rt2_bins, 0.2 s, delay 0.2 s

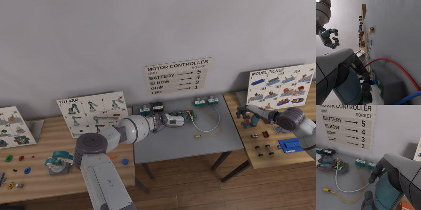R 589 -291 177, -3 45 -89, 100 8 1, 11, tips 24 36 133, 26 81 135, 9 55 93. L 762 8 48, 73 -47 -50, 50 86 -8, 0, tips 20 -45 132, 28 -70 136, 9 -55 81. Base. Camera 186 162 1077, 55 0 -83, -12 -99 -8

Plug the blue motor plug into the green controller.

0 128 128 128 128 128 128 231 128 128 128 128 128 128 128 128 128 128 128 128 128 128 128 228 129 128 127 128 127 127 128 128 128 128 128 128
